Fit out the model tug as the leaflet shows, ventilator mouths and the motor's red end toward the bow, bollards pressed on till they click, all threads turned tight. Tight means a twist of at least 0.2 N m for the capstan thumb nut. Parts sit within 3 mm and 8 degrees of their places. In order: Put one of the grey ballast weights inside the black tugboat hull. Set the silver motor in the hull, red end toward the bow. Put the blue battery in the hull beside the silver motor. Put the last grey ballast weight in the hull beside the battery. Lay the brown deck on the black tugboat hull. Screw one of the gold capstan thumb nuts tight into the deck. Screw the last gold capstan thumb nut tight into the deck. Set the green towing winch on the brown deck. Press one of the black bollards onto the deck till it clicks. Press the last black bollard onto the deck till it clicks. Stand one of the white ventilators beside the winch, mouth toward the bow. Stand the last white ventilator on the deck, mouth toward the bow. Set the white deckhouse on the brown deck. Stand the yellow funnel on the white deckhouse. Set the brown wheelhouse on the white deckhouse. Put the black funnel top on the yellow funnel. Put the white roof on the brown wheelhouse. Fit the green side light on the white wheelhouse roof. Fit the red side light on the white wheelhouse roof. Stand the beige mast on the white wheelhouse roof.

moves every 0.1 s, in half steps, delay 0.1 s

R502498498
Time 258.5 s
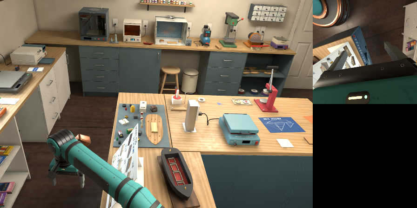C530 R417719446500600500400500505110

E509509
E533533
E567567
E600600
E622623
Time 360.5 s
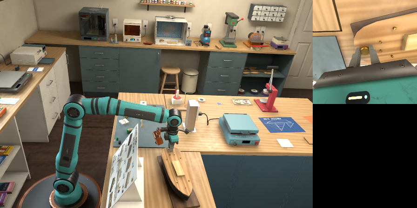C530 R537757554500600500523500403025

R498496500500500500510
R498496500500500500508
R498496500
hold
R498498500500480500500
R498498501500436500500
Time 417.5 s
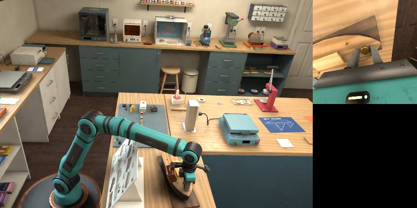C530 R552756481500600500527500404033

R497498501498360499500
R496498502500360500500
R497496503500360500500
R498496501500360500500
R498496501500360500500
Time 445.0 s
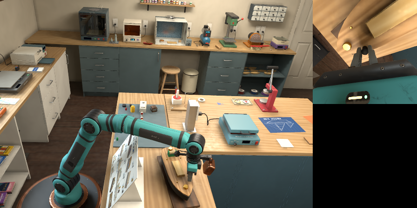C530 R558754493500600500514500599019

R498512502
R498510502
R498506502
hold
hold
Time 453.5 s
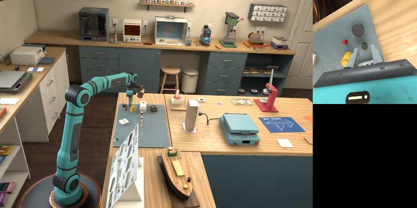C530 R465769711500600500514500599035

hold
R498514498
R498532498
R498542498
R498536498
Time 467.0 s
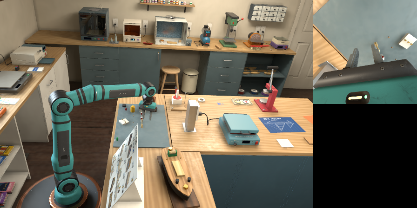C530 R499752630500600499402500519038

R456538640502462500500
R463544619502476500500
R474544585
R483540550502494502500
R493526522
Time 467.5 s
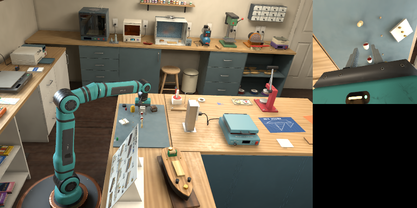C530 R491761656500600500400500497038

hold
R498502500
hold
R498498498
hold
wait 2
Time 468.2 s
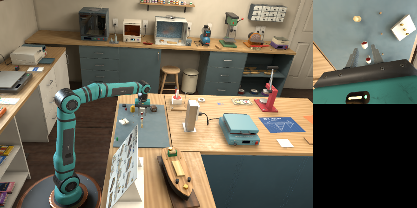C530 R490763657500600500400500496038

R498498494
hold
hold
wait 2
R498510498
R498524498
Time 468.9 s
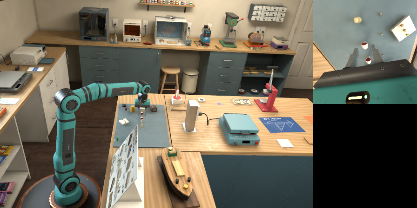C530 R490763657500600500400500496038

R498538498
R498544498
R498538498
R498530498
hold
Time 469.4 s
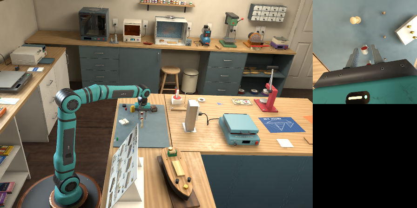C530 R490772657499600500400499496038

hold
hold
R498498498500500498479
hold
hold
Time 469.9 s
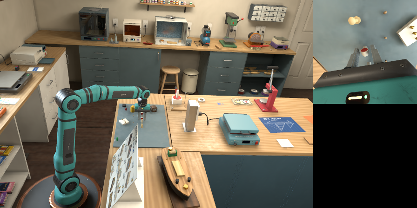C530 R490773657500600500400500496021

hold
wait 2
R500484498
R502470496
R517456485
R535448469
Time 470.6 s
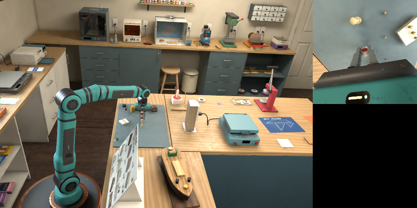C530 R491770656500600500400500496021

R564444442
R587440421500498500500
R600440400500496500500
R603440388498494500500
R602444379498494500500
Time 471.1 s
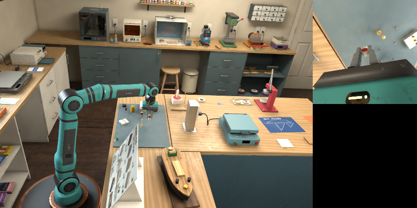C530 R507759642500600501400500495021

R599448373498494500500
R593452370498494498500
R588454364498494498500
R582456360498492498500
R578460355500492500500
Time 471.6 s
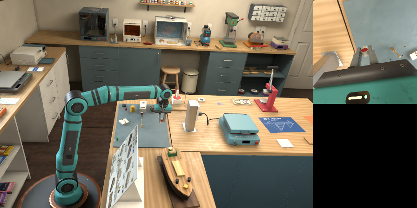C530 R529748613500600500401500490021

R572462353500492500500
R566464349498492500500
R561468345498492500500
R555472342
R549478340498494498500
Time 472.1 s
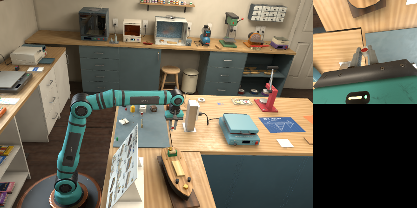C530 R542741584499600501401500484021

R543484337498494500500
R534492335498494500500
R525502338498494500500
R516522352
R509536373
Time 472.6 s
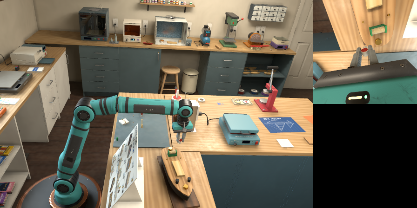C530 R551740547500600501402500480021

R503544415
R500544453
R497530483
R497514495
hold
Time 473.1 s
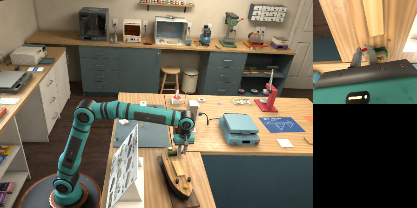C530 R551748535500600500402500480021

hold
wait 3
R497498504
hold
hold
hold
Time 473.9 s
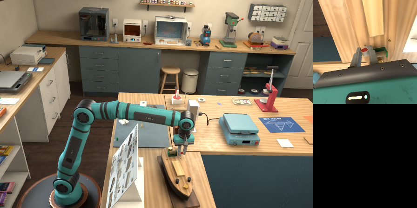C530 R551748536500600500402500480021

hold
R500500502
R498504502
R498508500500498498500
R498512500
R498512500
R498512502
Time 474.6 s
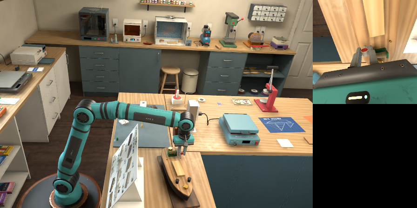C530 R551750536501600500402501479021

R498510502
R498512502
R498510502
hold
R498502500
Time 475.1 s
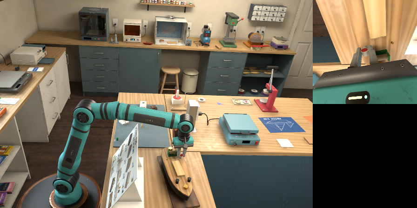C530 R551753536501600500402501479021

hold
hold
R498500502500500502510
hold
R498496502
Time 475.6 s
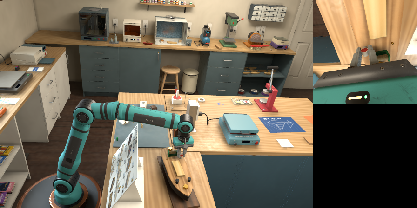C530 R551753536501600500402501479029

hold
hold
hold
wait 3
R498480500
R498464502
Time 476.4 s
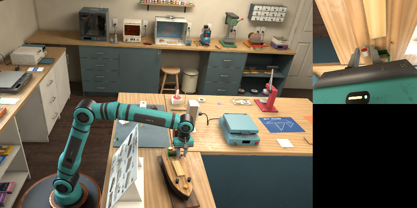C530 R551753536500600500402500479031

R497450503
R494450511
R485456533
R470466561
R456476597500502498500
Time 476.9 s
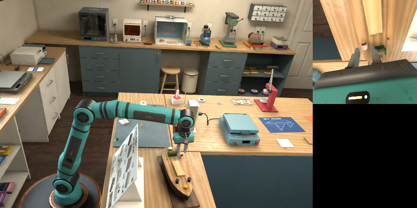C530 R550744538500600500402500479031

R445484621
R438494636500504500500
R435498642500504500503
R434504644502506500500
R433506644502506500500
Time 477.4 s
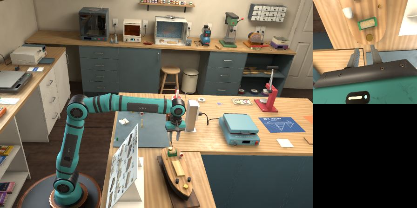C530 R540742562500600499402500481034

R434508644502506500500
R436510643500506500500
R435512643502508500500
R434512643502508500503
R434514642502508500500
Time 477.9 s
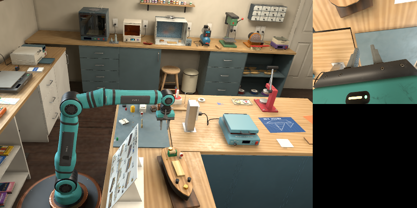C530 R526744592501600499401500485034

R434514642502506500500
R434516641502506500500
R435518642502506500500
R435522642502508502500
R436522642
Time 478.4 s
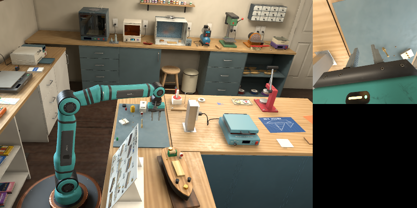C530 R511748626501600499400501491037

R436524641502506500500
R435526642502506500500
R436528640
R438532637502504500500
R444536623
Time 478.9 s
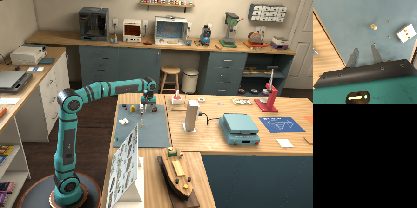C530 R498754656500600500400500495037

R451538606
R465536575502502500500
R478532543
R491522520
hold
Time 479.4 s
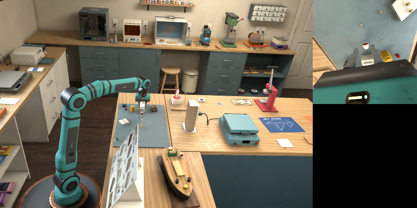C530 R490762674500600500400500497037

hold
hold
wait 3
R498496494
hold
hold
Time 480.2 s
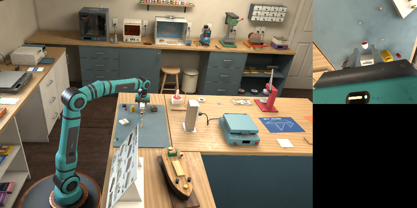C530 R490763675500600500400500497037

hold
hold
R498510498
R498524498
R498538498
R498544498
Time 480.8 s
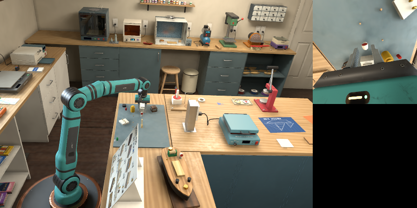C530 R490765674500600500400500497037

R498540498
R498530498
R498514500
hold
R498500498
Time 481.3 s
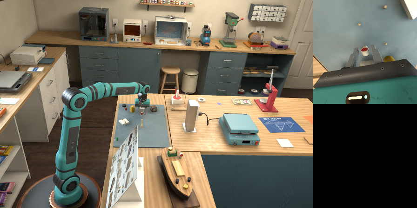C530 R490773674500600500400500497037

R498498498500500500480
hold
hold
hold
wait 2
R498484498
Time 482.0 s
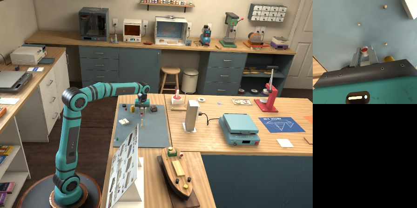C530 R490773674500600500400500497021

R500468494
R503444480
R509426458500498500500
R521414425
R528416393500498500500
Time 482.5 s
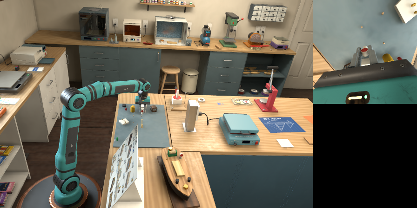C530 R492762669500600500400500496021

R535424369500496500500
R538432358
R539442352498494500500
R541448350
R542454348498494500500
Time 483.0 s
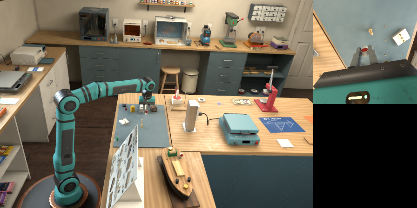C530 R499750643500600501400500493021

R541458347498494500500
R543462345498494500500
R542466343498494500500
R542470343498494498500
R543474342498492498500
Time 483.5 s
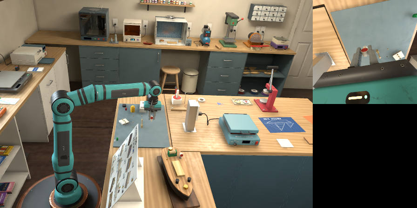C530 R509741607499600501401500488021

R543476342498492500500
R545480342498492500500
R545484343498494500500
R545488341498494500500
R543494341
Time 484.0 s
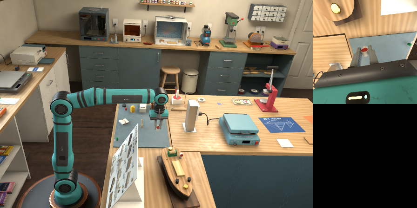C530 R518737577500600501401500483021

R544500341498494500500
R542510343
R543518345498496500500
R538534361
R532548384498498500500
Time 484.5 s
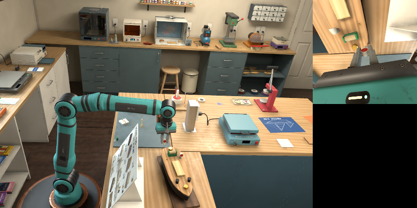C530 R527738544500600501402500480021

R522552423
R511548457
R506532483
hold
hold
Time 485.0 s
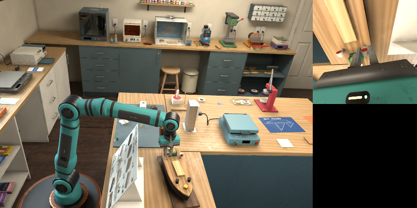C530 R531748531500600500402500479021

hold
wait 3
R497498504
R497498505
hold
hold
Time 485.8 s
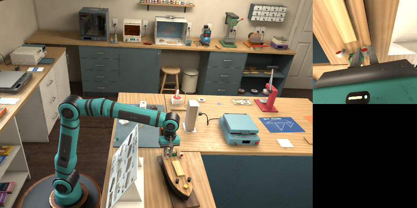C530 R531748531500600500402500479021

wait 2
R498502500
R498506500
R498510500
R498512502
R498512502
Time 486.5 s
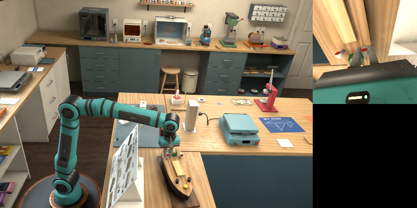C530 R531750531500600500402500479021

R498512502
R498512502
R498512502
R498510500
hold
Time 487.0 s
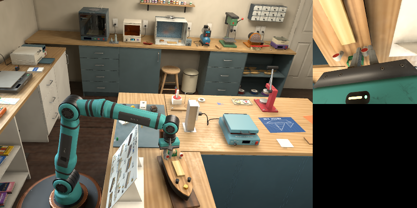C530 R531753531500600500402500479021

hold
R498498502500500500510
hold
hold
hold
